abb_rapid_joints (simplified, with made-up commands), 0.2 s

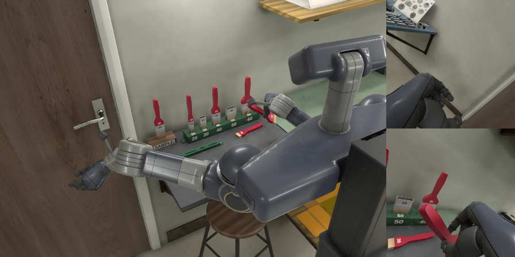R joints 27 41 -57 114 -15 -103 63, 534 -182 159, 39 -6 -92, 76 -55 35, 6, tips 15 31 124, 15 60 126, 7 44 67, -10 42 59, -22 41 54. L joints 43 93 -131 57 49 -82 -164, 577 606 119, 58 68 -44, 77 -63 4, 18, tips 15 -24 125, 16 -70 126, 6 -44 74, -10 -40 66, -21 -39 59. Torso joints 521. Base. Camera -401 527 959, 74 -30 -60, -42 -90 -7
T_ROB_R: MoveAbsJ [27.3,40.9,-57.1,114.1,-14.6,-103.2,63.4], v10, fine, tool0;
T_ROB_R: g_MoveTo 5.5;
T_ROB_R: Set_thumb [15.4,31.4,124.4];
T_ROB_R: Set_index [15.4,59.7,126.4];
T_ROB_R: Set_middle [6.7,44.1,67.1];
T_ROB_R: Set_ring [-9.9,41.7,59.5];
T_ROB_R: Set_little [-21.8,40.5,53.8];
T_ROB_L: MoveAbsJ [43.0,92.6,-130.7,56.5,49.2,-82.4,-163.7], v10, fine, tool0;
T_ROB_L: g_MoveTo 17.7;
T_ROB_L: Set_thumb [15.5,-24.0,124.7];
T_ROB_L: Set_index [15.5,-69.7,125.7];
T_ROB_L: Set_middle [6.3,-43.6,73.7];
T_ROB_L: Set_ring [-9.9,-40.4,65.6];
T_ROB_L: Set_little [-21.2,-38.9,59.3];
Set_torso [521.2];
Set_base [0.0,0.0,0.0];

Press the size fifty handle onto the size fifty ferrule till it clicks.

T_ROB_R: MoveAbsJ [23.4,42.7,-54.9,110.2,-16.8,-102.3,72.7], v150, fine, tool0;
T_ROB_R: g_MoveTo 0.0;
T_ROB_R: Set_thumb [15.4,36.6,122.8];
T_ROB_R: Set_index [16.1,53.6,124.5];
T_ROB_R: Set_middle [6.7,44.3,67.3];
T_ROB_R: Set_ring [-10.0,41.7,59.1];
T_ROB_R: Set_little [-21.5,40.5,53.5];
T_ROB_L: g_MoveTo 17.5;
T_ROB_L: Set_thumb [15.6,-23.8,124.7];
T_ROB_L: Set_index [15.4,-69.4,125.6];
T_ROB_L: Set_middle [6.2,-43.7,73.9];
T_ROB_L: Set_ring [-9.9,-40.5,65.5];
T_ROB_L: Set_little [-20.8,-38.9,59.3];
